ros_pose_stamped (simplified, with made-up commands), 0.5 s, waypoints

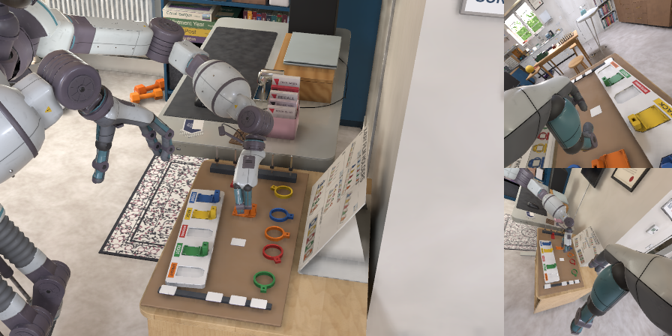R 476 -341 524, 0 0 -100, 72 70 0, 119, tips 21 -14 152, 30 130 154, 6 130 155. L 684 110 91, -1 -4 -100, 2 100 -4, 17, tips 24 -32 133, 25 -84 136, 9 -54 93. Camera 739 -1412 1230, -2 84 -55, 100 4 3
right_pose: {position: {x: 0.4765, y: -0.3412, z: 0.5237}, orientation: {x: -0.388, y: -0.922, z: -0.001, w: 0.001}}
right_gripper: {position: 0.1190}
right_thumb: {thumb_x: 0.0213, thumb_y: -0.0136, thumb_z: 0.1519}
right_index: {index_x: 0.0299, index_y: 0.1296, index_z: 0.1536}
right_middle: {middle_x: 0.0058, middle_y: 0.1303, middle_z: 0.1545}
left_pose: {position: {x: 0.6838, y: 0.1097, z: 0.0912}, orientation: {x: -0.011, y: -1.000, z: 0.020, w: 0.004}}
left_gripper: {position: 0.0166}
left_thumb: {thumb_x: 0.0240, thumb_y: -0.0319, thumb_z: 0.1329}
left_index: {index_x: 0.0254, index_y: -0.0837, index_z: 0.1356}
left_middle: {middle_x: 0.0089, middle_y: -0.0541, middle_z: 0.0925}

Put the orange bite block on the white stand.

right_thumb: {thumb_x: 0.0212, thumb_y: -0.0135, thumb_z: 0.1519}
right_index: {index_x: 0.0300, index_y: 0.1295, index_z: 0.1536}
right_middle: {middle_x: 0.0057, middle_y: 0.1302, middle_z: 0.1545}
left_pose: {position: {x: 0.7343, y: 0.1821, z: 0.0746}, orientation: {x: -0.026, y: -1.000, z: 0.014, w: -0.001}}
left_gripper: {position: 0.0164}
left_thumb: {thumb_x: 0.0240, thumb_y: -0.0318, thumb_z: 0.1329}
left_index: {index_x: 0.0253, index_y: -0.0837, index_z: 0.1355}
left_middle: {middle_x: 0.0089, middle_y: -0.0541, middle_z: 0.0927}
